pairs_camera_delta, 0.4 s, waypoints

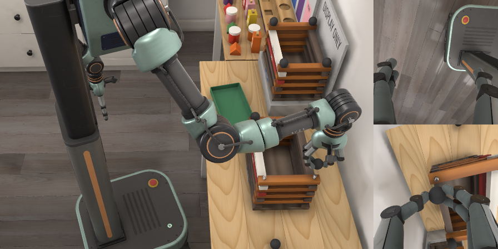R 377 108 1251, -1 64 77, -99 -12 10, 19, tips 0 -18 144, 12 18 146, -12 18 146. L -358 -85 1843, -1 64 77, 36 72 -59, 126, tips 0 75 145, 12 -74 147, -12 -74 147. Base. Camera 2044, 1 -64 -77

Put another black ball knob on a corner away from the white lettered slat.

R: position x=-1 y=+4 z=-1 rotation rx=+0.0 ry=-1.4 rz=-1.7 grip=-14 thumb thumb_x=+0 thumb_y=+26 thumb_z=-13 index index_x=+0 index_y=-22 index_z=-9 middle middle_x=+0 middle_y=-21 middle_z=-8 | L: rotation rx=+0.1 ry=+0.0 rz=+0.0 | base forward=+0 left=+0 turn_left=+0.0
